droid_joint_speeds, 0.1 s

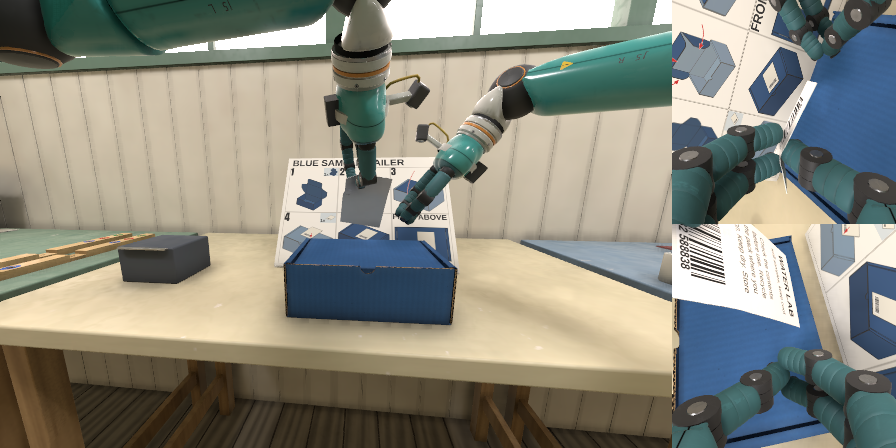R joints 96 56 -60 78 -69 67 -133, 615 -79 946, 9 61 -79, 99 -14 0, 0, tips 0 -5 145, 12 4 147, -12 5 146. L joints 112 43 -69 110 -128 94 -76, 574 6 1006, 71 -1 -71, -68 -26 -68, 0, tips 0 6 144, 12 -9 146, -12 -8 146. Torso joints 413. Base. Camera 193 9 999, 98 9 -17, 9 -100 0

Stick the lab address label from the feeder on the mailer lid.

[0.00, 0.00, 0.00, 0.00, 0.00, 0.00, 0.00, 1.00, 0.000, 0.000, 0.000, 0.000, 0.000, 0.000, 0.000, 0.000, 0.000, -0.12, 0.03, 0.04, 0.05, -0.07, -0.10, 0.13, 1.00, 0.000, 0.000, 0.000, 0.000, 0.000, 0.000, 0.000, 0.000, 0.000, 0.000, 0.000, 0.000, 0.00]
